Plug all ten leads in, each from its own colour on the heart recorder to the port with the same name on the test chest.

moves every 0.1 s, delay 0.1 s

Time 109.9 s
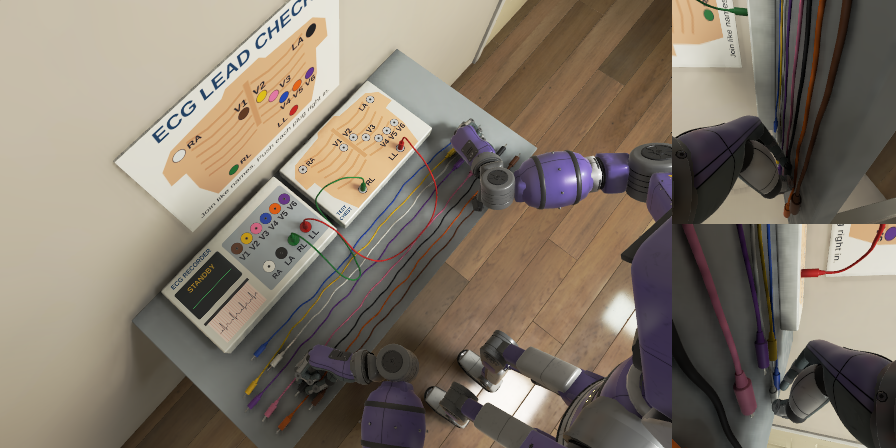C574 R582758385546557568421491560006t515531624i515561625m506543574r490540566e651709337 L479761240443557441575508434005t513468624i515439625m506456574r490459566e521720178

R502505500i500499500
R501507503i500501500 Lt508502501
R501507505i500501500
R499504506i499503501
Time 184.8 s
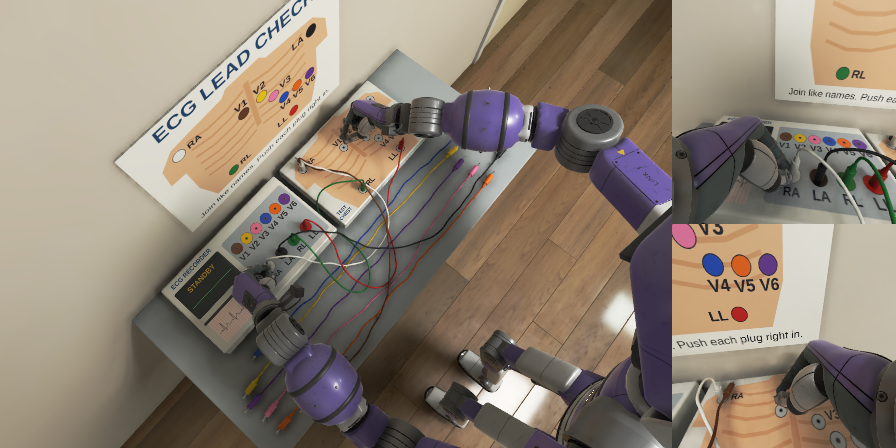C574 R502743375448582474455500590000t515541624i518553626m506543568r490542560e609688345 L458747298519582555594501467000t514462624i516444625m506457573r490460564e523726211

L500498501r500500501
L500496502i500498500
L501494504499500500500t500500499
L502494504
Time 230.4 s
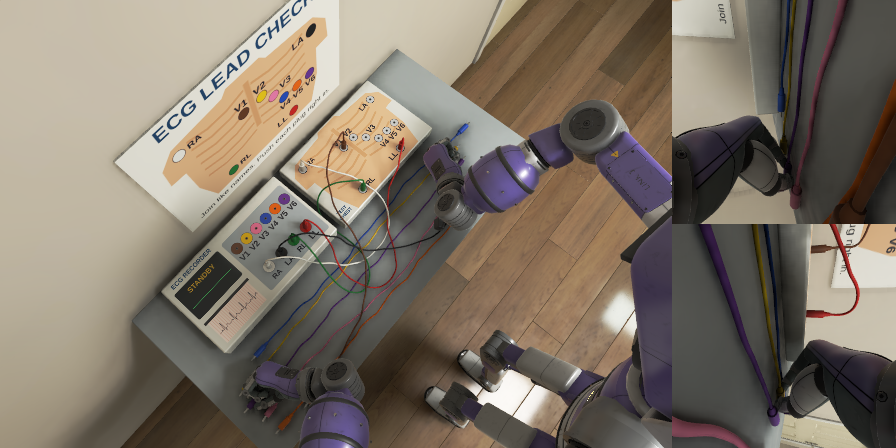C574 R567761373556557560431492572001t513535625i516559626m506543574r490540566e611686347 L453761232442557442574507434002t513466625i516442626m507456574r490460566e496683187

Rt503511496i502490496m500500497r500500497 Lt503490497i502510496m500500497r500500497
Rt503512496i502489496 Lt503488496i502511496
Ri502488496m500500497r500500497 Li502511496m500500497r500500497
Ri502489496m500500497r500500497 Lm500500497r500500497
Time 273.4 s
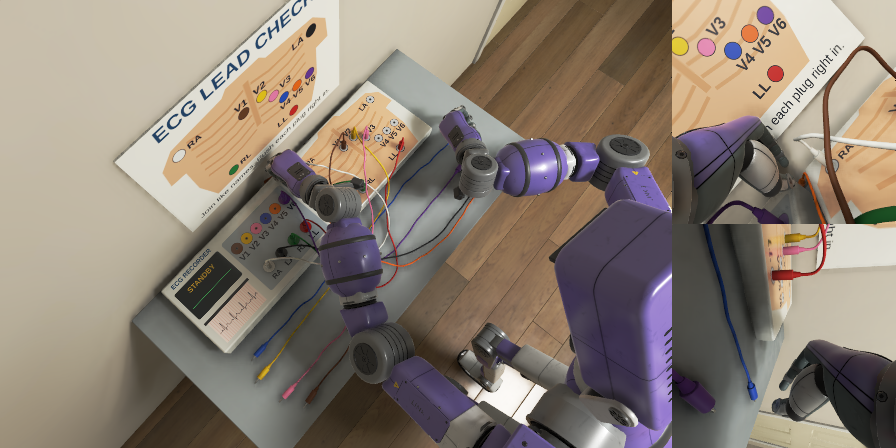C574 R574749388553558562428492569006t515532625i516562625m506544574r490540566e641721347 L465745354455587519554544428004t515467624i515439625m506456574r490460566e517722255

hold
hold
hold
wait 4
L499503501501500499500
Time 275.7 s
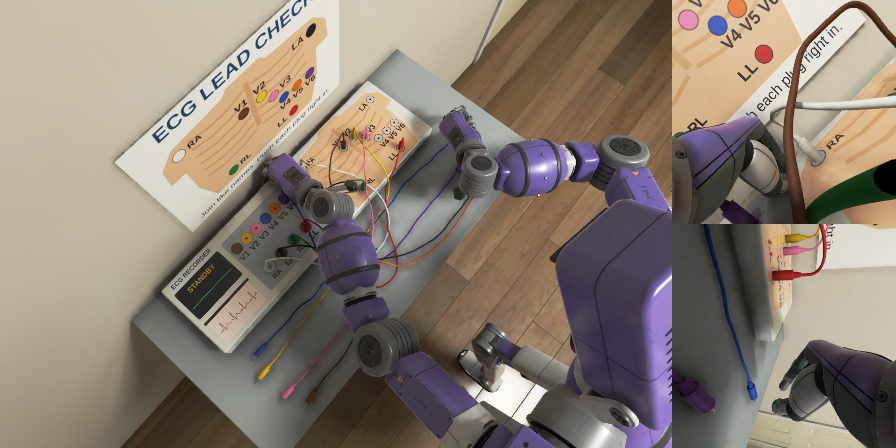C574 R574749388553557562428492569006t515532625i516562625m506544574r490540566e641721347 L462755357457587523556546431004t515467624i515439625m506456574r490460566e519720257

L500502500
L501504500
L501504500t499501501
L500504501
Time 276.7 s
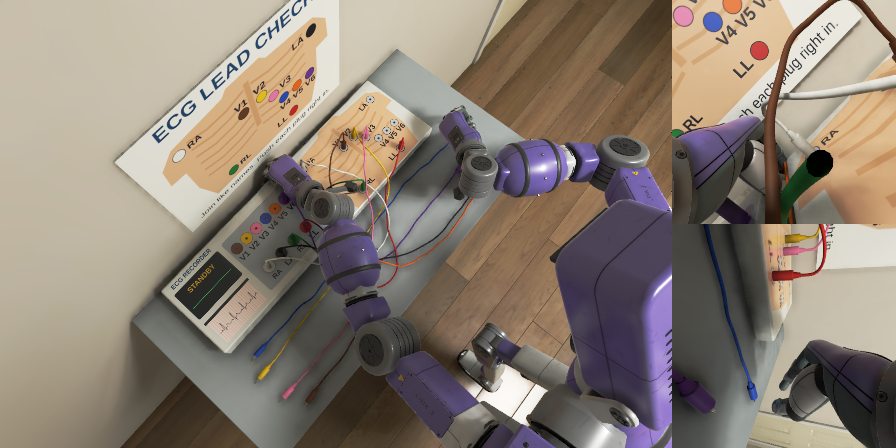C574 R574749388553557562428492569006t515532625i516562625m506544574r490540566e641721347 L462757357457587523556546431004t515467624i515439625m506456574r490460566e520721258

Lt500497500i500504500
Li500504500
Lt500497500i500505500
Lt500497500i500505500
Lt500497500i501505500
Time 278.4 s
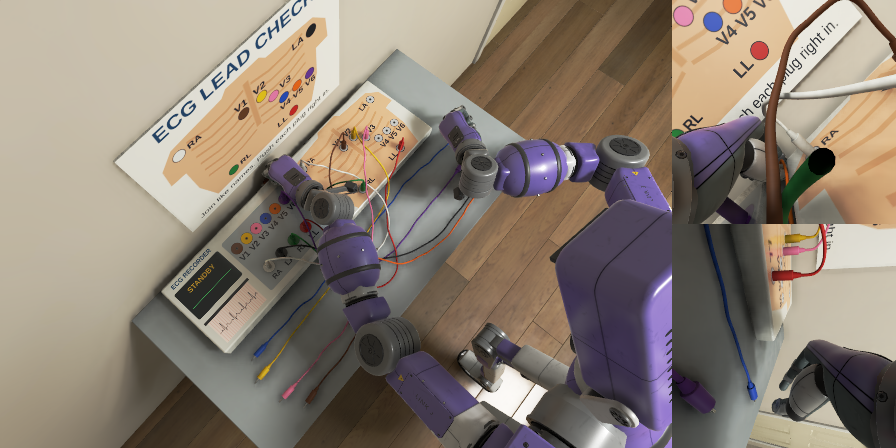C574 R574749388553557562428492569006t515532625i516562625m506544574r490540566e641721347 L462757357457587523556546431000t514454624i516445625m506456573r490460566e520721258

Lt501494498i501507498m500500497r500500497
Lt501497499i500504498m500500497r500500497
Lt501498499m500500497
Li501504499m500500497r500499498
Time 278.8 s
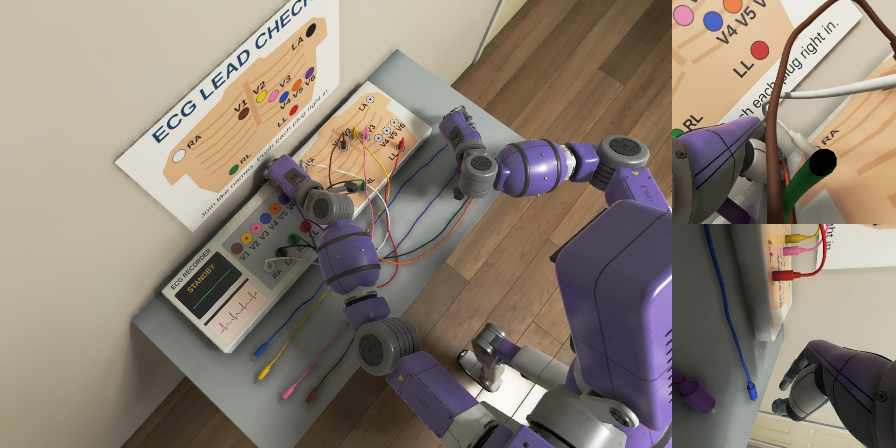C574 R574749388553557562428492569006t515532625i516562625m506544574r490540566e641721347 L462757357457587523556546431000t514455624i516445626m506456569r490460562e520721258

Lm500500499
hold
hold
L500498500
L500496500
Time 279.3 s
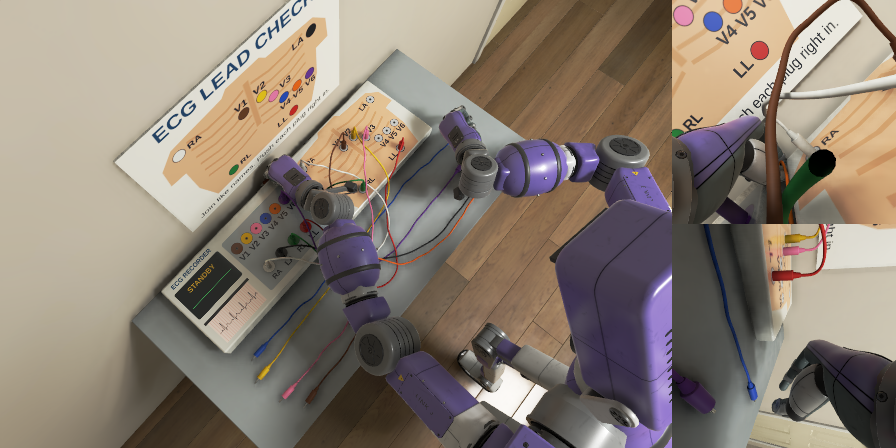C574 R574749388553557562428492569006t515532625i516562625m506544574r490540566e641721347 L462757357457587523556546431000t514456624i517444626m506456567r490459560e520721258

L500493500
L500492500
L500492499t501495499i500505498
L500491499t502494498i501506497m500500499
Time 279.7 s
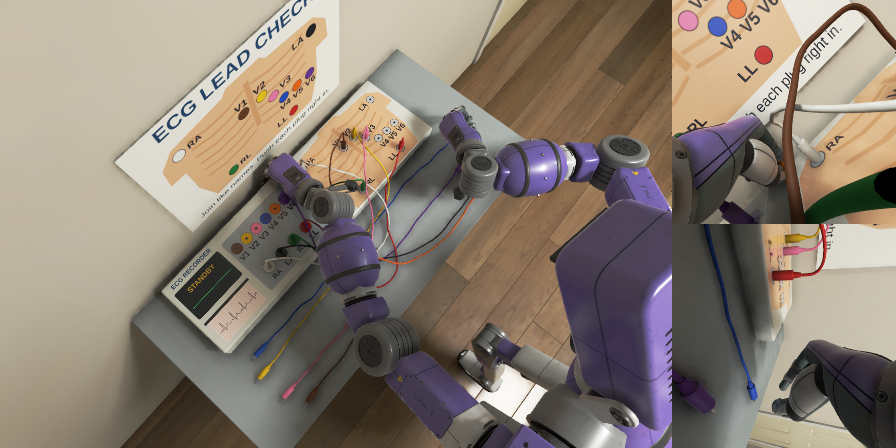C574 R574749388553557562428492569006t515532625i516562625m506544574r490540566e641721347 L462754357457587523556546431000t514456624i517445626m506456567r490459560e519720257

L501490498t502493498i501507498r500499499
L502488498t502492497i501508497m500500498r500499498
L503488497t502491497i501509497m500500497r500499497
L504486497t502493498i501506498
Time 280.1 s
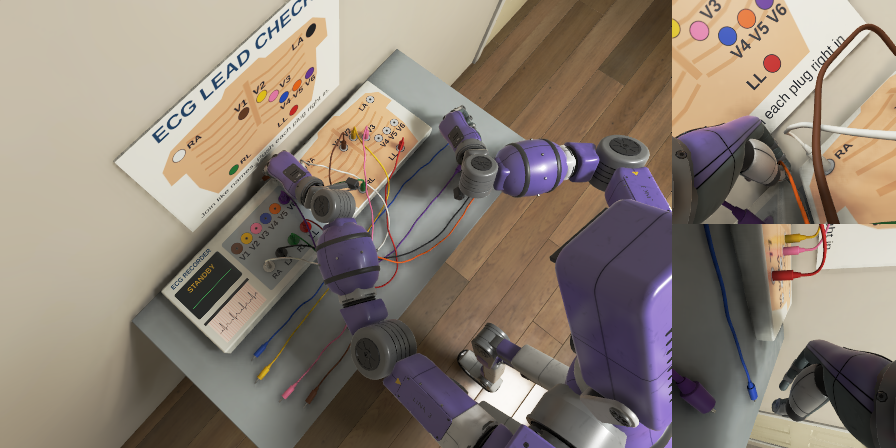C574 R574749388553557562428492569006t515532625i516562625m506544574r490540566e641721347 L462750356457587523556546431000t514454624i517447625m506456566r490458559e518720256

L504485496t501497499i500503499
L504487497t501497499i500503499m500500501r500500501
L503490498t502496498i501504498m500500502
L502493498t502494498i501506498
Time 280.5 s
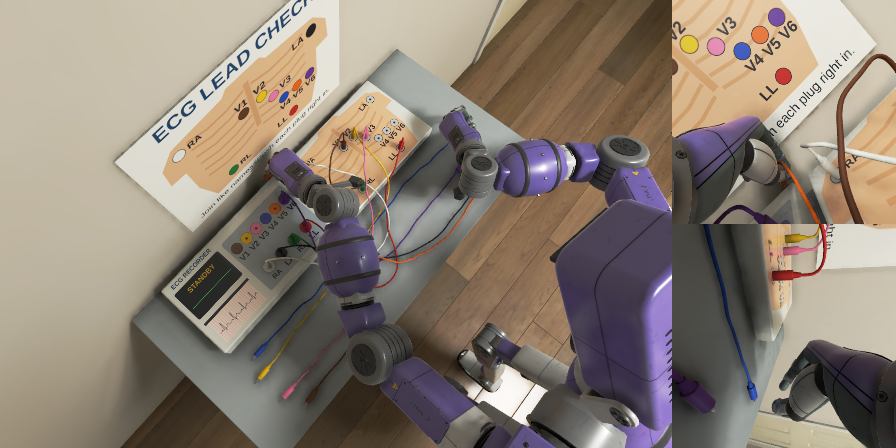C574 R574749388553557562428492569006t515532625i516562625m506544574r490540566e641721347 L464743355457587523556546431000t514456624i516445625m506456564r490457557e516721254

L501496499t502493498i501507498
Lt502492497i501508497m500500499r500500499
Lt502491497i501509497m500500498
Lm500499497r500500498
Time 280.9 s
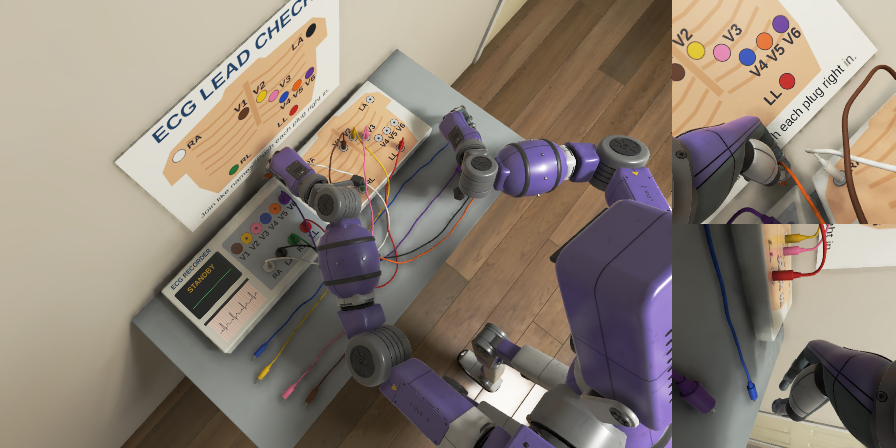C574 R574749388553557562428492569006t515532625i516562625m506544574r490540566e641721347 L465742355457587523556546431000t514456624i516445625m506456566r490458558e516721253

hold
Lr499499499
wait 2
L501496499
L502491498
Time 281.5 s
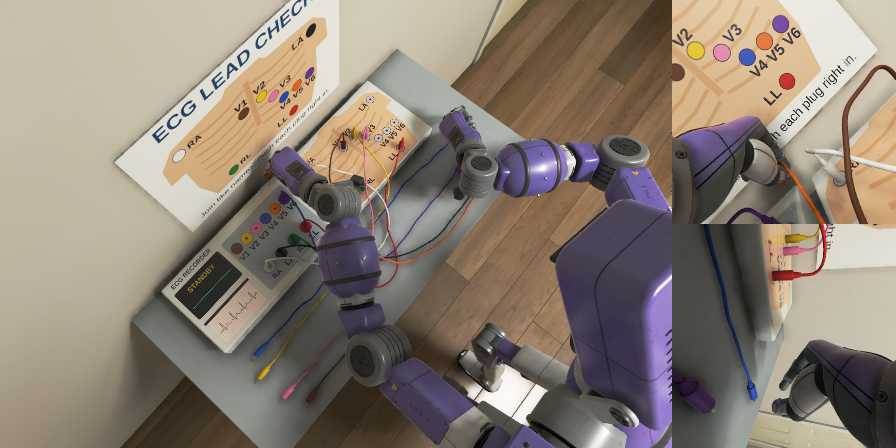C574 R574749388553557562428492569006t515532625i516562625m506544574r490540566e641721347 L465741355457587523556546431000t514456624i516446625m507455563r489457556e516721254

L503485497499500500500
L504479496
L505476495499499500500e493492498
L506475493
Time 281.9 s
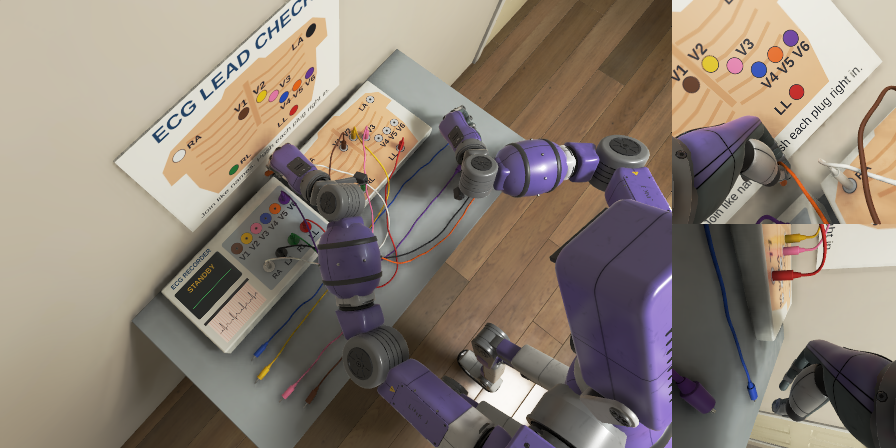C574 R574749388553557562428492569006t515532625i516562625m506544574r490540566e641721347 L466734353457587522556545431000t514456624i516446625m507455563r489457556e514720253

L508476490498500500500
L510476486497499500500
L514478480496498500500
L516480474494498500500
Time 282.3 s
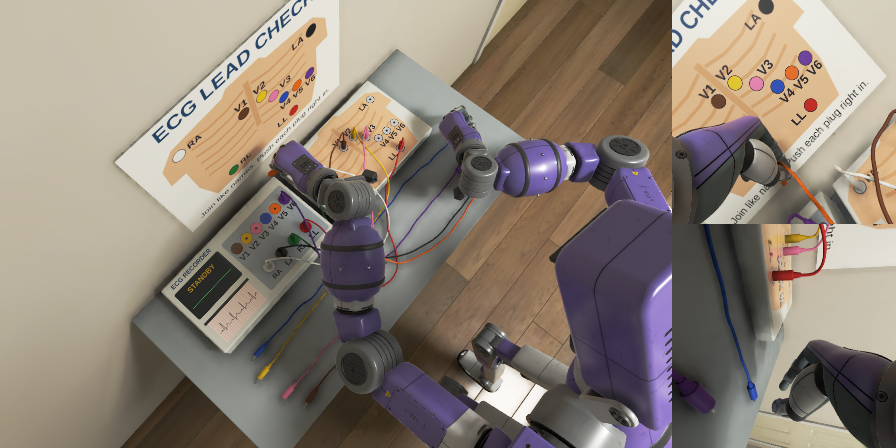C574 R574749388553557562428492569006t515532625i516562625m506544574r490540566e641721347 L470723348456588519557543430000t514455624i516446625m507455563r489457556e511717251

L516484470493498500500
L515487468493498501500t502492497
L511493464493497501500e490501484
L507499460492497500500
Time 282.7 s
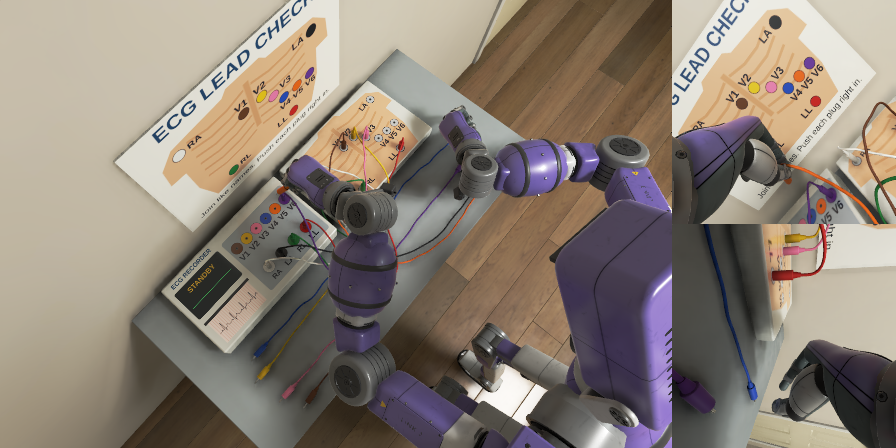C574 R574749388553557562428492569006t515532625i516562625m506544574r490540566e641721347 L477716334455589509558538428000t513455624i516446625m507455563r489457556e508718246

L505504458491497500500
L504505457490496500500
L504506457490496500500
L504505457491497500500
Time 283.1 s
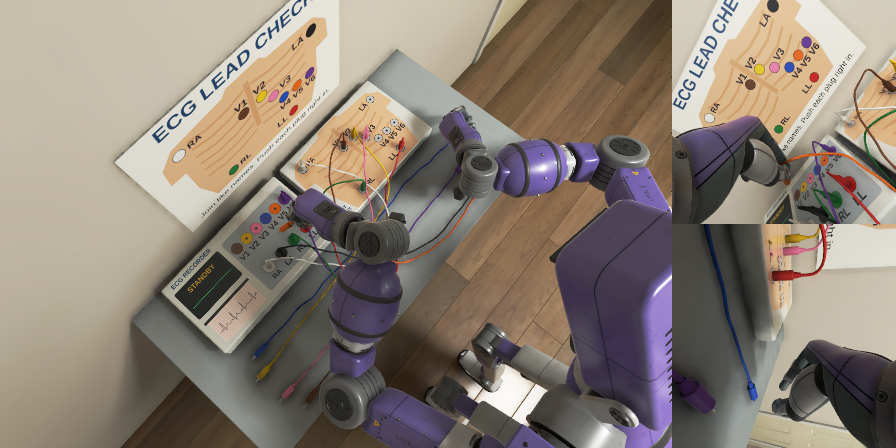C574 R574749388553557562428492569006t515532625i516562625m506544574r490540566e641721347 L479717315454589496562529427000t513455624i516446625m507455563r489457556e504720237

L504506457491497500500
L504506456491496501500
L503508459491496501500e493501477
L501511462491496500500e488490472
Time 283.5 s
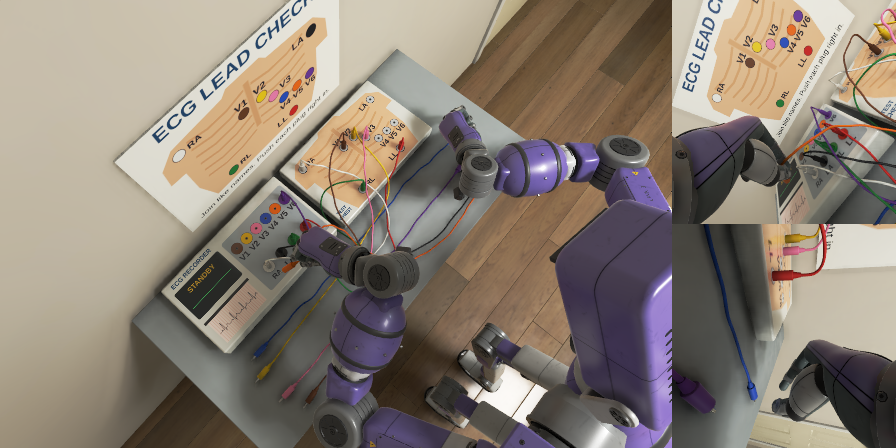C574 R574749388553557562428492569006t515532625i516562625m506544574r490540566e641721347 L481720295453587483565521427000t513455624i516446625m507455563r489457556e501722226

L499517464490496500500e485482467
L497521466490496500500e487482467
L496524468491496500500e491488470
L495524469491497500500e496493474
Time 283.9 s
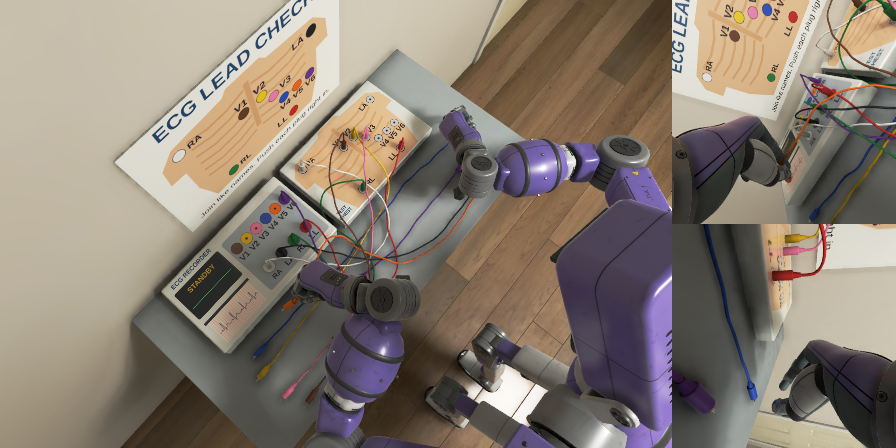C574 R574749388553557562428492569006t515532625i516562625m506544574r490540566e641721347 L481728279453583469568511428000t513455624i516446625m507455563r489457556e495717213

L495524469491497500500e499497475
L496523469491497500500t503493498i502507497e501500476
L496523470491497500500t503496499i501504498m500501501e502501477
L496524471492497501500t502497499i500503499m500501502r501501502e503502479
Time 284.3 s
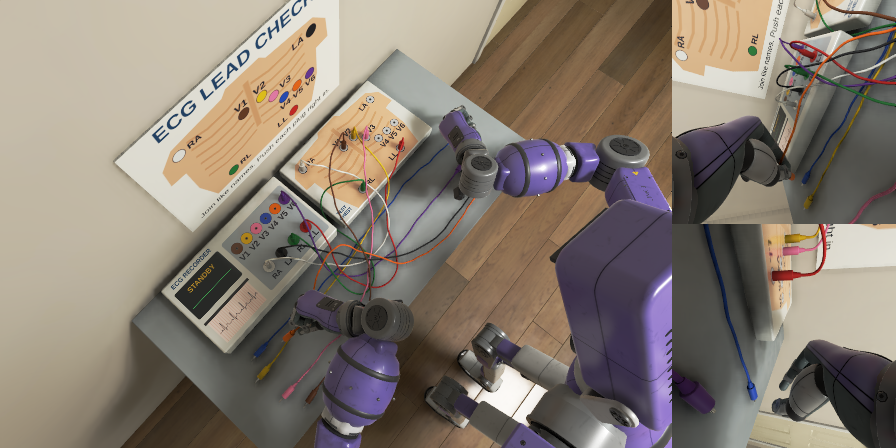C574 R574749388553557562428492569006t515532625i516562625m506544574r490540566e641721347 L479738265455577456572502430000t513455624i517446625m507455563r489457556e494715201

L496522477494497501500m500501503r501502503e503503483
L496520484495498500500m500501503
L497519491497499500500t502496499r500501502
L498518496498499500500t502495498i501506498m500500501
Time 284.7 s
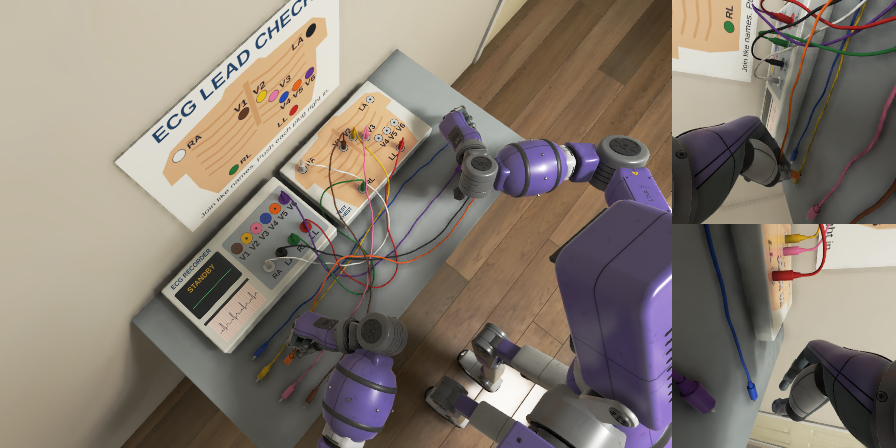C574 R574749388553557562428492569006t515532625i516562625m506544574r490540566e641721347 L477747255456573447574497433000t513456624i516445626m507456566r490458559e496716193

L497517498t502493498i501507498m500499499r500499500
L497518498499500500500i501508497m500499498r500499499
L498517497499500500500t502496499i501504498m500500499
L498515497499499500500i501504499m500500501
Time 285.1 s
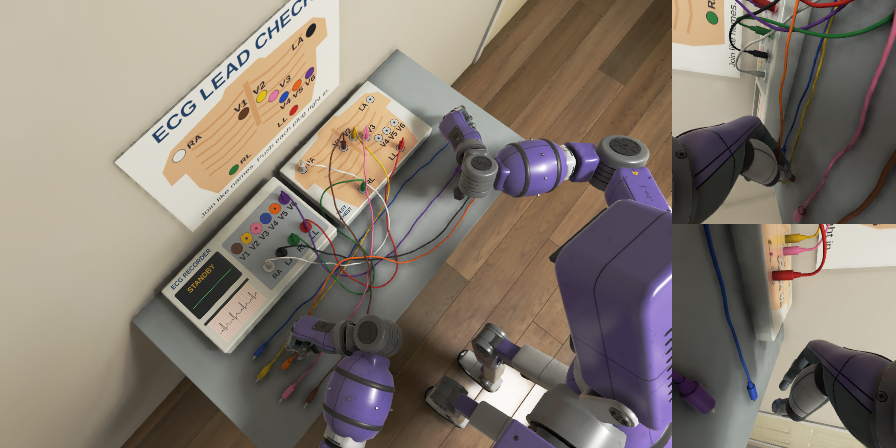C574 R574749388553557562428492569006t515532625i516562625m506544574r490540566e641721347 L476755254456572446574495433000t513456624i516446625m507455565r490458559e497719191

L498511498t502496499r500501501
L499508499499500500500m500500501
hold
Lm500501501r500500501
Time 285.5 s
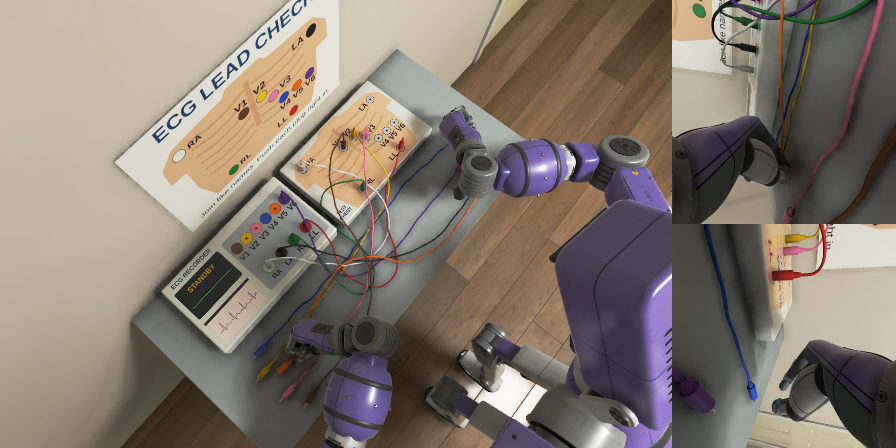C574 R574749388553557562428492569006t515532625i516562625m506544574r490540566e641721347 L476760253456571444575494434000t514456624i517445626m507456567r490459559e498721191

Lt502495498i501505498
Lt502494498i501506497m500500499r500500499
Li500505498
Lt502494498i500506498
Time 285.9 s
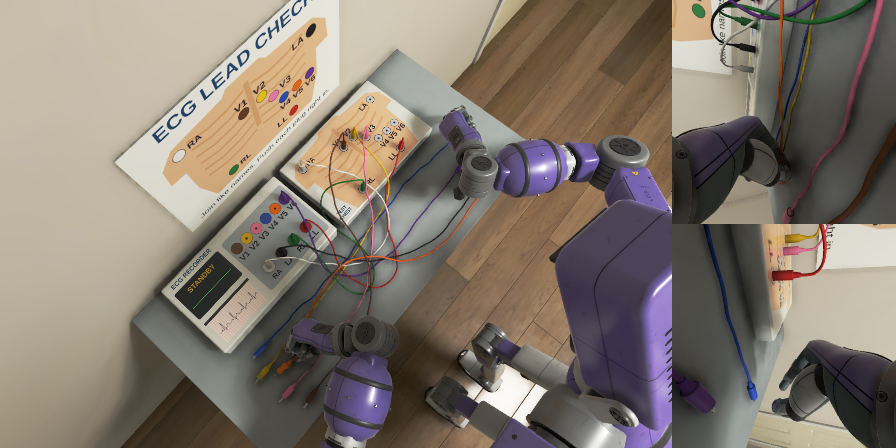C574 R574749388553557562428492569006t515532625i516562625m506544574r490540566e641721347 L476759253456571444575494434000t514456624i517445625m507456567r490459559e498721191

Lt502493498i501507498m500500499r500499499
Lt502492497i501509497m500500498r500499498
Lt502491497m500499498
Li501509497m500499498r500499498
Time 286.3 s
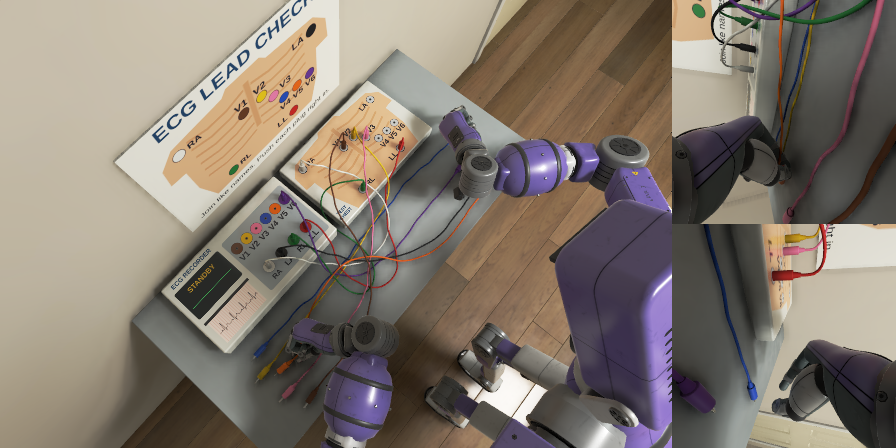C574 R574749388553557562428492569006t515532625i516562625m506544574r490540566e641721347 L476759253456571444575494434000t514455624i516445625m507456565r490458557e498721191

Lt502495498i501506498
Lt502496499i501504499m500501501r500500501
Lm500501502r500501503
Lm500501503
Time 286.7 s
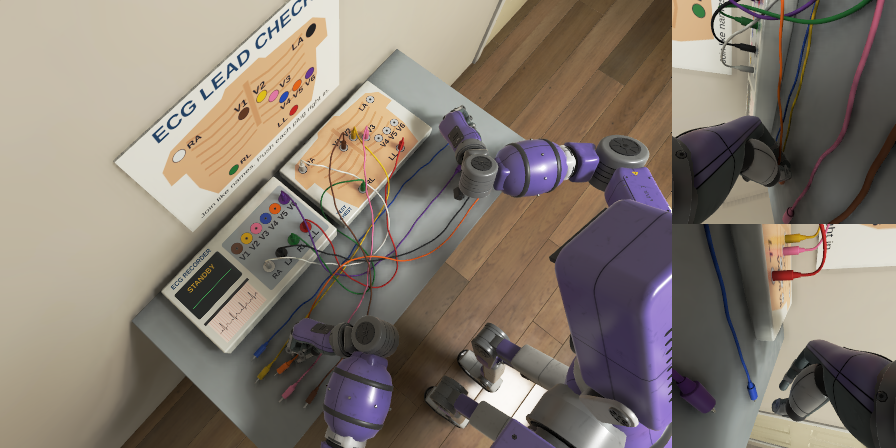C574 R574749388553557562428492569006t515532625i516562625m506544574r490540566e641721347 L476759253456571444575494434000t514456624i516445626m507455564r490457557e498721191

Lr500501502
Lt502496499m500500502
Lt502501500i500501499m500500503r500501502
Lt501508500i499497499m500500505r500501505
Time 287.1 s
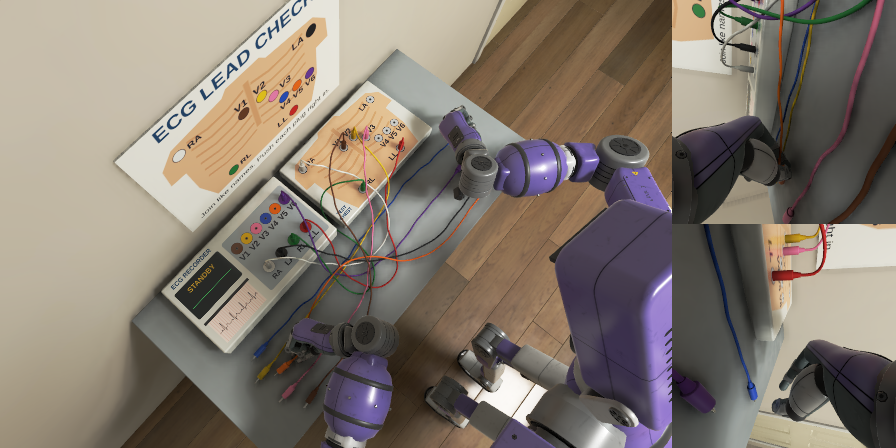C574 R574749388553557562428492569006t515532625i516562625m506544574r490540566e641721347 L476759253456571444575494434000t514456624i517445626m507456567r490458559e498721191

Lt501512500i499494500m499500506r500501506
Li499494500
Lm500500502
Lm500500501r500500501
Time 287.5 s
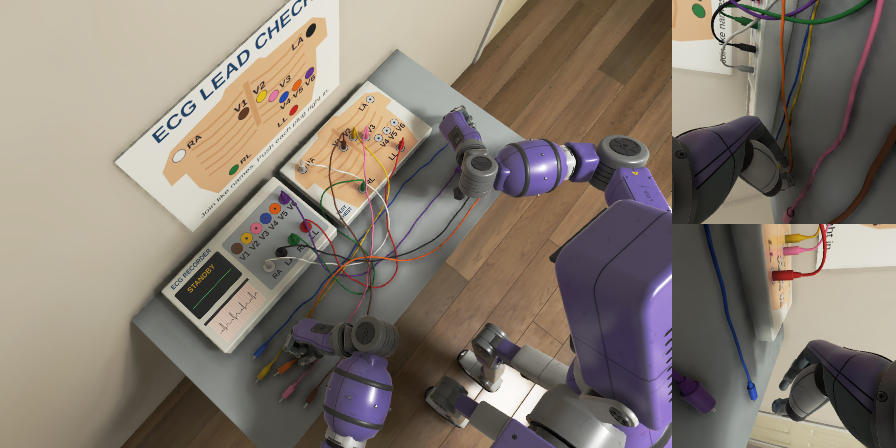C574 R574749388553557562428492569006t515532625i516562625m506544574r490540566e641721347 L476759253456571444575494434004t515467624i516440625m506456574r490460565e498721191

hold
hold
hold
hold
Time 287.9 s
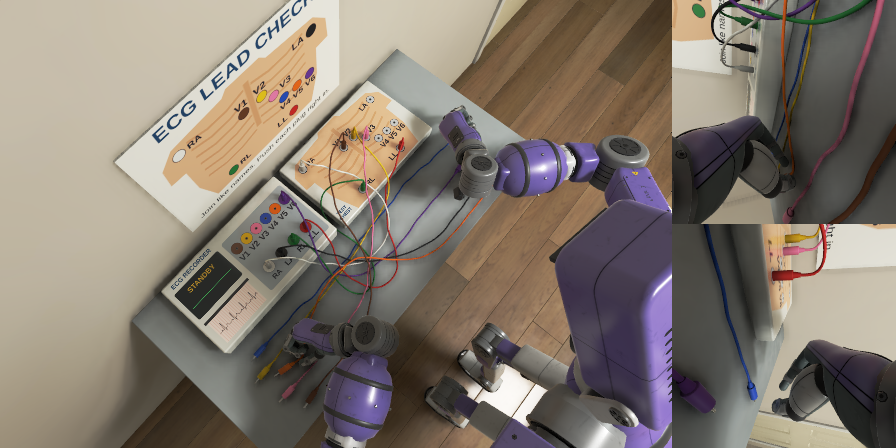C574 R574749388553557562428492569006t515532625i516562625m506544574r490540566e641721347 L476759253456571444575494434005t515468624i516439625m506456574r490460566e498721191

L500499500
L500498500
L500495500
L500492500
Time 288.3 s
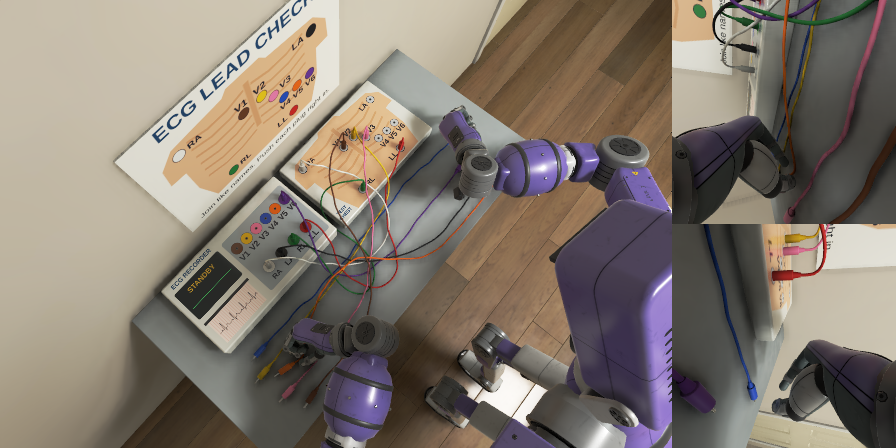C574 R574749388553557562428492569006t515532625i516562625m506544574r490540566e641721347 L476759253456571444575494434005t515468624i516439625m506456574r490460566e498721191

L499489500500500501500
L498487499500501503500
L494487496499502506500
L491489494498502508500
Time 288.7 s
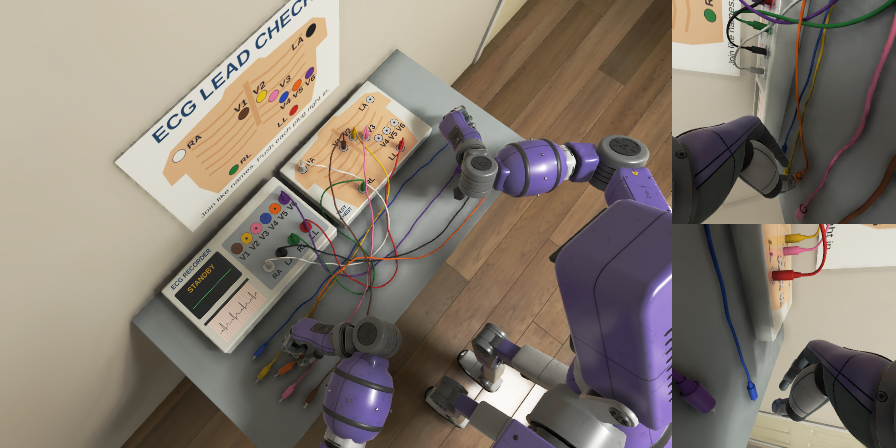C574 R574749388553557562428492569006t515532625i516562625m506544574r490540566e641721347 L475754253454569445574497433005t515468624i516439625m506456574r490460566e498719191

L488491492498502510500e498491493
L488493492498502511500
L491495494498502509500
L495497496499501506500
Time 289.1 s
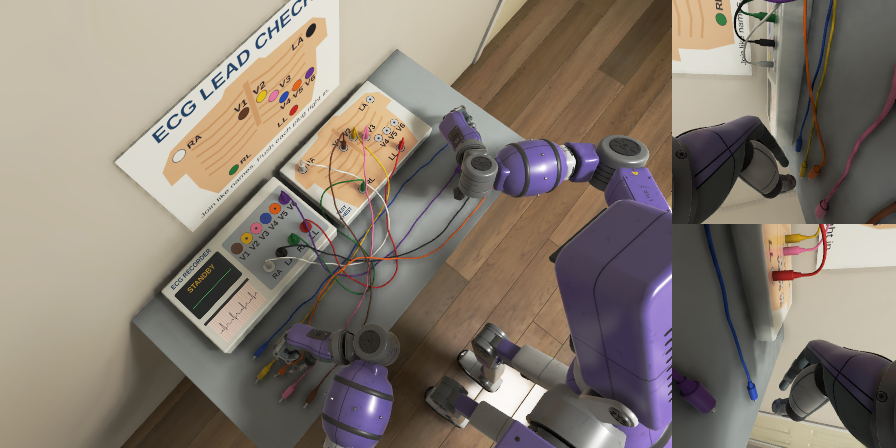C574 R574749388553557562428492569006t515532625i516562625m506544574r490540566e641721347 L469750250442560444572506431005t515468624i516439625m506456574r490460566e497716187

hold
L499500500
hold
hold
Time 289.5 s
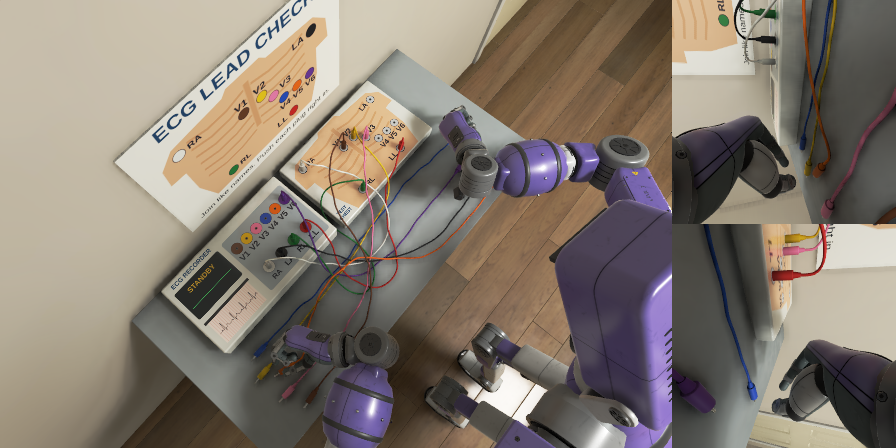C574 R574749388553557562428492569006t515532625i516562625m506544574r490540566e641721347 L468749249440557444572508431005t515468624i516439625m506456574r490460566e497716186

hold
R500504501 L501504499500504500500
R501508501500501500500 L502508498500507500500
R501512501 L503512496500510500500
R501515502500501500500 L504516496500513500500
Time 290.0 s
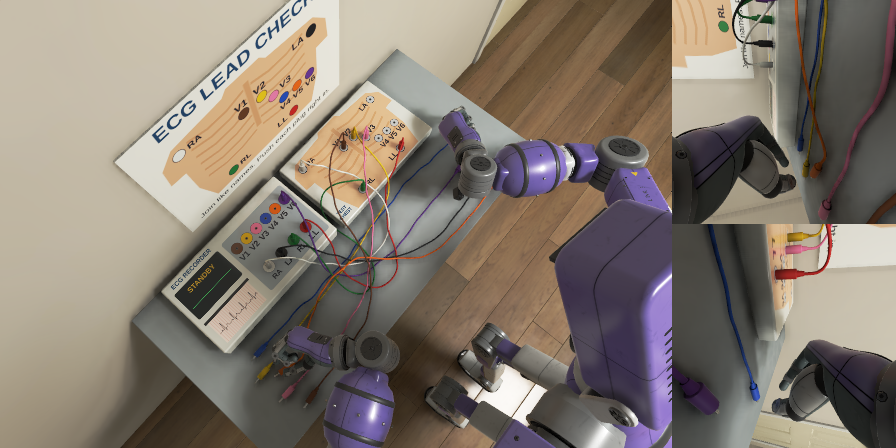C574 R574751388553557562428492569006t515532625i516562625m506544574r490540566e641722347 L468751249437557448568508427005t515468624i516439625m506456574r490460566e498715184

R500516503 L503517496499512500500
R500515502 L502515497500508500500
R500514501 L501513499500504500500
R500511500500500500500 L500511500
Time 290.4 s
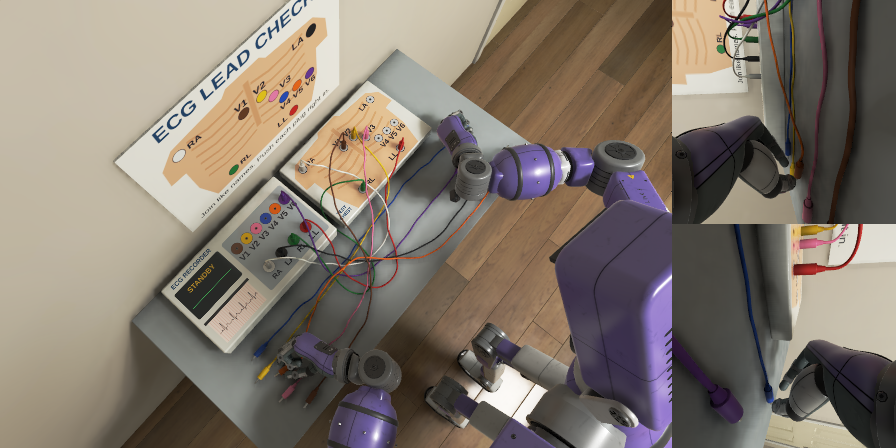C574 R575757389554557562429492570006t515532625i516562625m506544574r490540566e641724346 L469757248429557458555508417005t515468624i516439625m506456574r490460566e500714176

R500508500 L500508500
R500505500 L500505500
hold
Rt502500500
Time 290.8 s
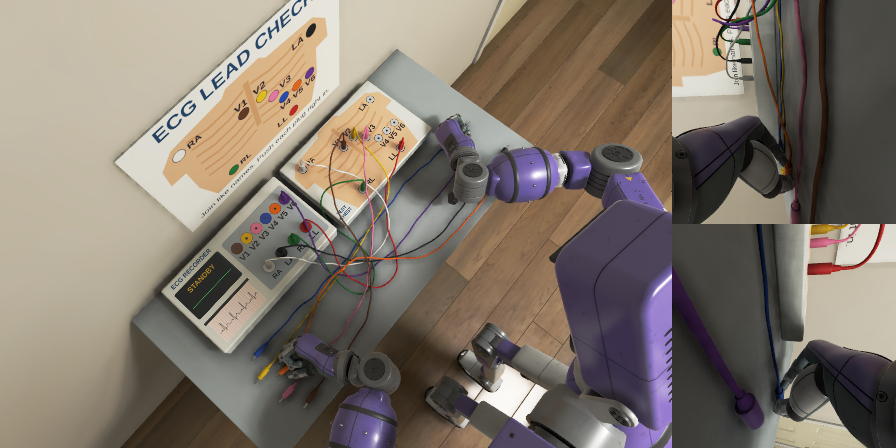C574 R575761389554557562429492570006t513532625i516562625m506544574r490540566e641726345 L470761248429557459554508416005t514468624i516439625m506456574r490460566e500715176

hold
Rt503500500 Lt503501500
Rt503504500i500497500 Lt502497500i500501500
Rt502506500i500495500 Lt502495500i500504500
Lt502496500
Rt502506500i500495500 Lt502495500i501504500
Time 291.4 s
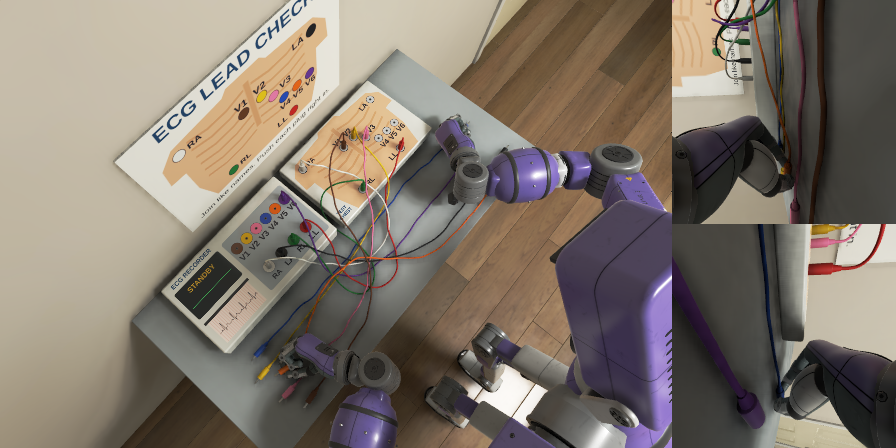C574 R575761389554557562429492570002t513534625i516559626m506543574r490540566e641726345 L470761248429557459555507417002t513466624i516441625m506456574r490460566e500716176

Rt502504499i500496499 Lt502497499i500502499
Rt503508497i502492497m500500498r500500498 Lt502493498i501506498m500500498r500500498
Rt503513495i502488495m500500497r500500497 Lt503489496i502510496m500500497r500500497
Rm500500497r500500497 Lt502491497i501508497m500500497
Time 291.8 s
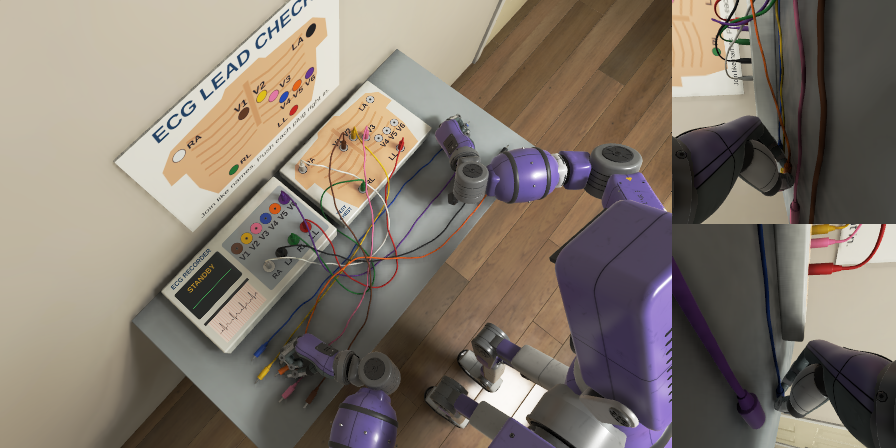C574 R575761389554557562429492570000t513536625i516558626m506544573r490540565e641726345 L470761248429557459555507417001t513465624i516442625m506456573r490460565e500715176

Rm500500497r500500497 L500501500t502495499i500504499m500500497r500500497
Rt503510497i502490497m500500497r500500497 Lt502494498i500505498m500500497r500500497
Rt503512497i502489497m500500497r500500497 Lt502497499i500504499m500500497
Ri502488496m500500497r500500497 Lt503495499i501505499m500500497r500499497
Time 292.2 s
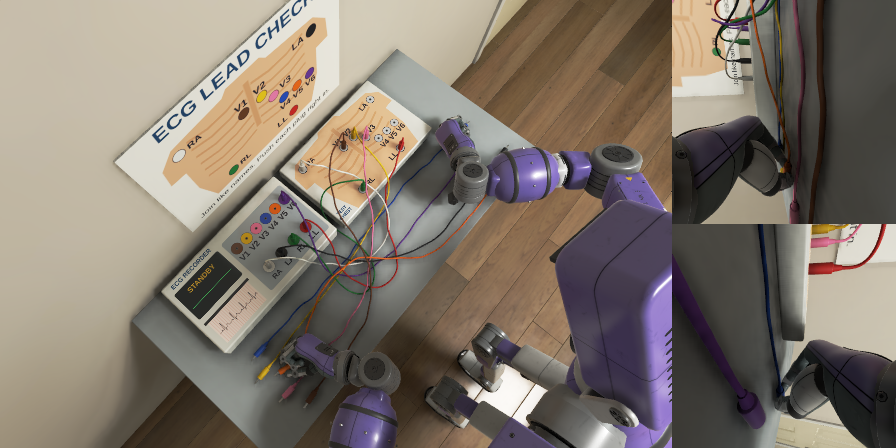C574 R575761389554557562429492570000t513536624i516558625m507544569r490540561e641726345 L470761248429557459555508417001t513464624i516442625m506456570r490460561e500716176

Rt503512496m500500497r500501497 Lt503494498i501506498m500500497
Rt503514495i502486495m500500497 Lt503491498i502509497m500500497r500499498
R500500500t504517494i503484494m500500497r500501498 L500500500t503487496i502513495m500500497r500499498
R500499500m500500497r500501498 L500499500t503485495i502514494m500500497
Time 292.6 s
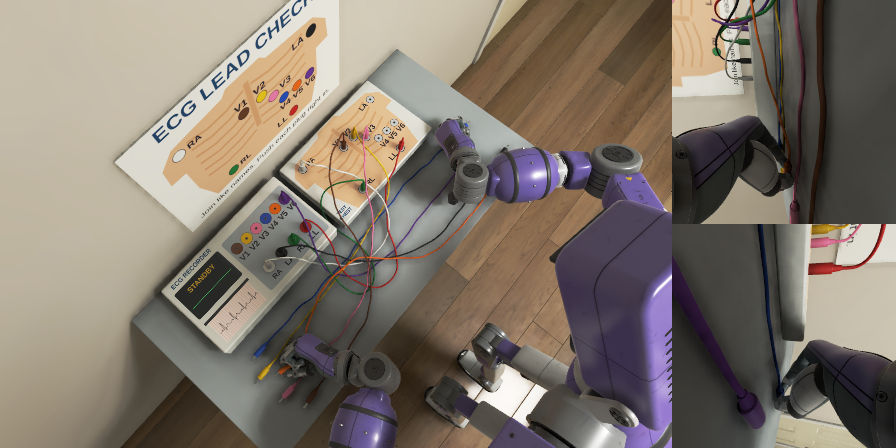C574 R575761389554557562429492570000t513536624i516558626m507544566r490541558e641726345 L470761248429557459554508416001t513464624i516442625m506455566r490458558e500716176

R500498500t503512496i502488496m500501498 L500498500r500499498
R500496500t502510497i501490496r500501499 L500495500t503490497i502509497m500500498
R500492500t502508498i500492497r500501500 L499492500t502494498i501505499
R500489500 L499490500
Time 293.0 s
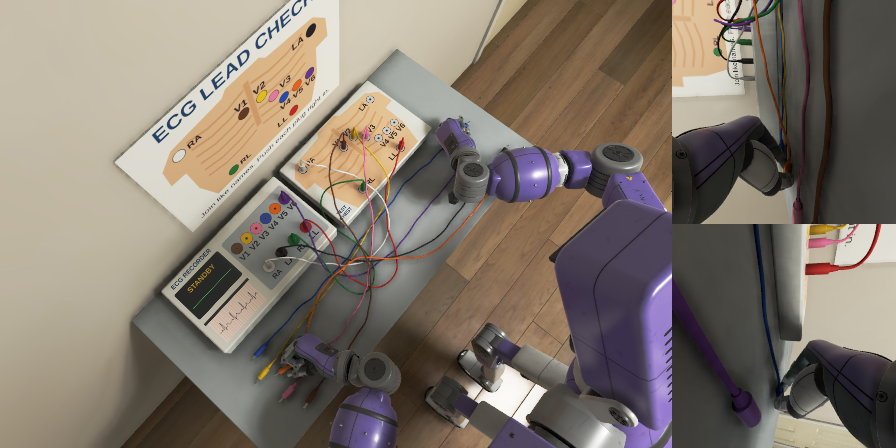C574 R575759389554557562429492570000t514536624i516558625m507545563r490542556e641726345 L470759248429557459554507416001t514464624i516442625m506455563r490457556e500715176

L500493500m500500501
R500498500i501493498m500500501r500500501
hold
hold
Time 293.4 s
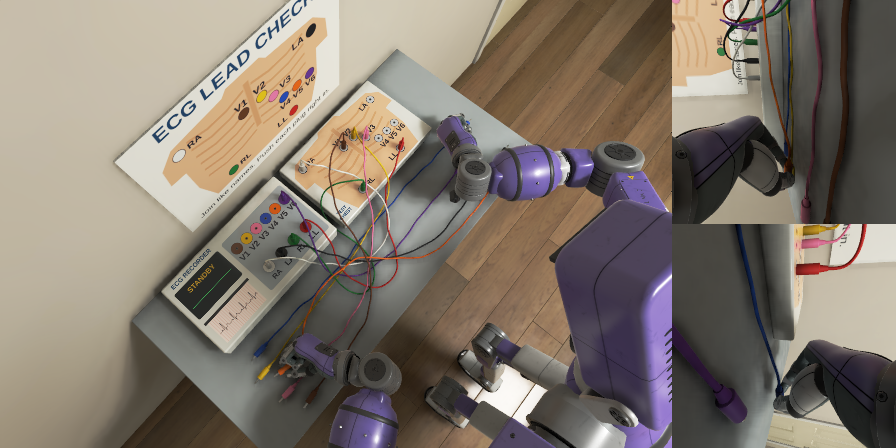C574 R575757389554557562429492570001t514536625i516558625m507545564r490543556e641725346 L470757248429557459555508416001t515464624i516441625m506455564r490457556e500714176

R499495500499500501500t501509497i502491497 L500495501501500498500t500493498i501507497
R498490500497500503500m500500499r500500499 L499489504503500496500i501508497m500500499
R494482500493499506500 L498481511506499493500
R489475500489499509500i501491497 L497474519509498489500e492487508
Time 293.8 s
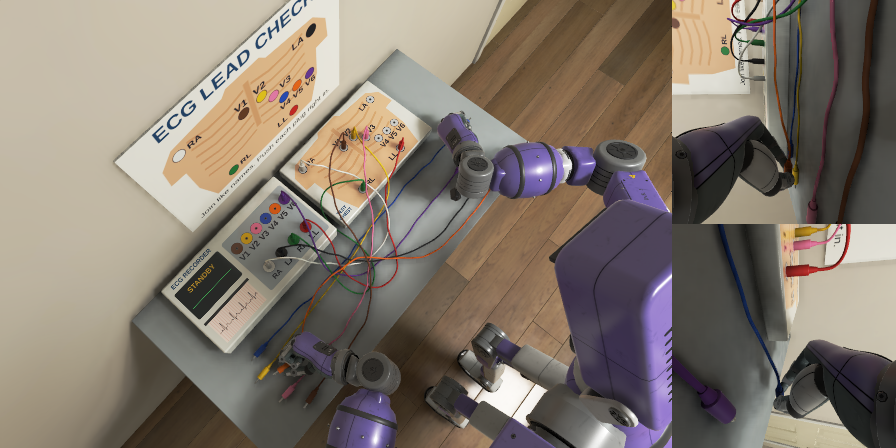C574 R574754389552561560429492570001t514536624i517558625m507545563r490543556e641724346 L469754249431561460555508417001t514465624i516442625m506455563r490457556e500713175

R484472499487499511500 L496468527511498487500
R481470499486498512500 L495466533511498486500t501491498i501508498
R480470498485498512500e491487507 L495467535512499485500t501492498i501507498
R480470498485498512500 L494466534512499485500
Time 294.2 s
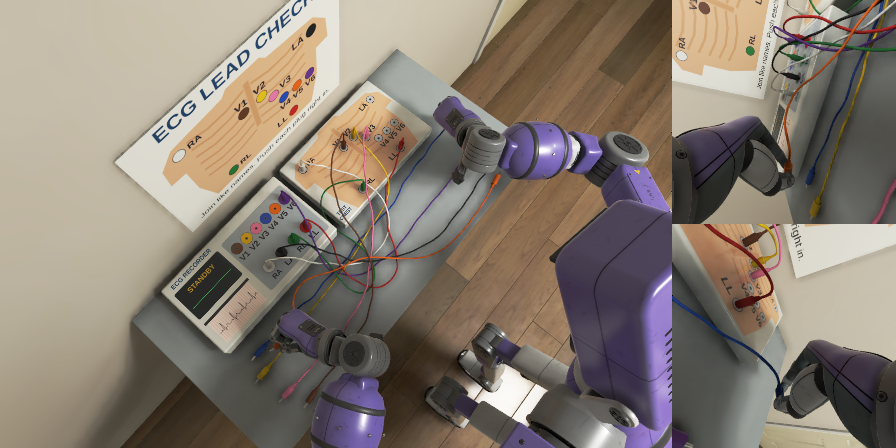C574 R566742388539580546428494570001t514536624i516558625m507545563r490543556e639720348 L468741262447579470559509420001t514464624i516442625m506455563r490457556e496708181

R480471499485498512500t501511497i501490497 L494466533512498485500
R481472499485499512500t501510497i501491497 L494468534512498485500t500493498
R480475499485499513500 L494472536513498485500
R480482499485498513500 L495479535513498485500
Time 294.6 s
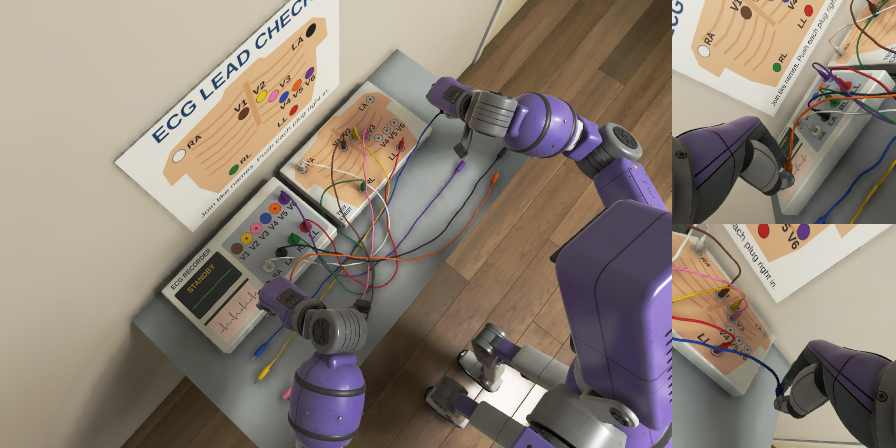C574 R557730386522594527428497569001t514536624i516558626m507545563r490543556e633715351 L466727278468593485564509423001t514464624i516442625m506455563r490457556e492705193

R480489499485498513500 L494488535512498485500
R480495499486499512500 L494495536512498486500e499500524
R480499500486499512500 L494499537512498486500t501492497i501509497
R480500500485498513500 L494499537513498486500t501490497i501511497
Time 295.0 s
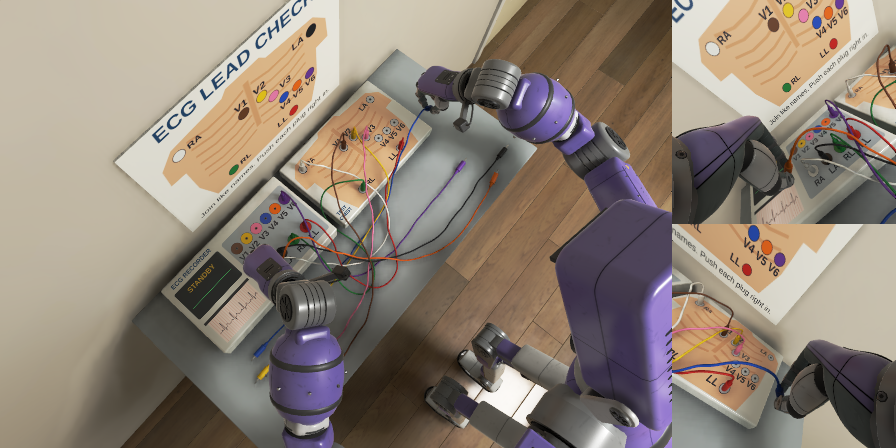C574 R547726385503600505426499568001t514536624i516558625m507545563r490543556e627715351 L465722295491600502568508427001t514464624i516442625m506455563r490457556e491705205

R479501499485498513500 L494501537513498486500t502488496i502512496
R479501499486499512500 L494502537512498486500t502486495i503514494
R479501499486499512500 L493502537512498485500t502484494i503515493
R479501499486498513500 L493501537513498486500t502482493i502517493
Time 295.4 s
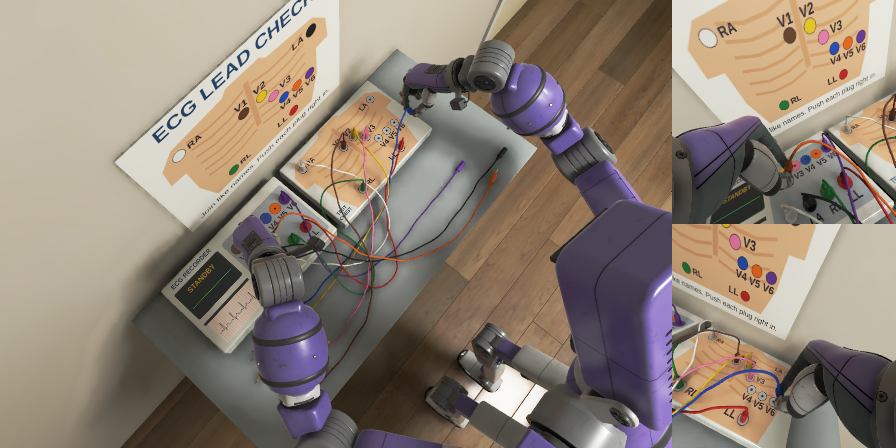C574 R537726383485597482425500566001t514536624i516558625m507545563r490543556e622717350 L463722312513597520572505430000t514464624i517443625m506455563r490457556e492707217

R480501499486498513500 L494502536513498487500
R482501499487499511500 L495502533511498487500t503482494i503516494
R487501499490499508500 L496502525508498490500i503517493
R491501499494500506500 L497501515505499495500
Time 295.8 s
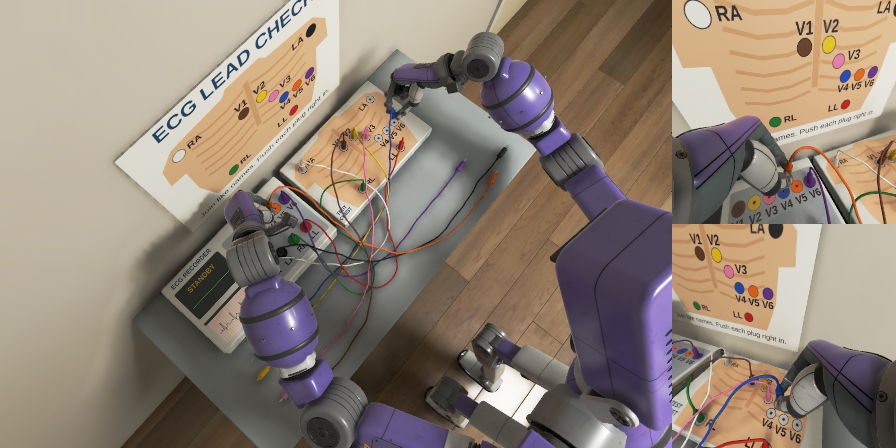C574 R528726382470588462423501564000t514536624i516558625m507545563r490543556e616719348 L461723328532587536574501433000t513464624i516443625m506455563r490457556e496707229

R496501499497500503500 L498500507503499498500t504486495i503514495
R499500500 Lt503491497i502509497r500499499
L500501500t502493498i501507498
R500500500
